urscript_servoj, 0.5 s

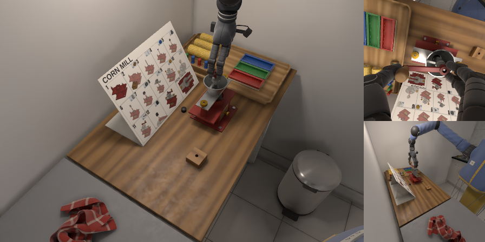R joints 128 38 -130 101 -71 26 26, 785 -306 223, 0 0 -100, -51 86 0, 107, tips 0 -67 176, 15 62 178, -15 64 178. Torso joints 614. Base. Camera 221 301 873, 51 -39 -77, -60 -80 0
servoj([2.2410, 0.6659, -2.2697, 1.7562, -1.2371, 0.4536, 0.4459])
rq_move(76)
set_thumb([0.000, -0.067, 0.176])
set_index([0.015, 0.062, 0.178])
set_middle([-0.015, 0.064, 0.178])
set_torso([0.614])
set_base([0.000, 0.000, 0.0000])

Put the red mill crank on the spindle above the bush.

servoj([2.2394, 0.6514, -2.2768, 1.7479, -1.2276, 0.4511, 0.3356])
rq_move(101)
set_thumb([0.000, -0.059, 0.178])
set_index([0.015, 0.054, 0.178])
set_middle([-0.015, 0.055, 0.179])
set_base([0.000, 0.000, 0.0001])
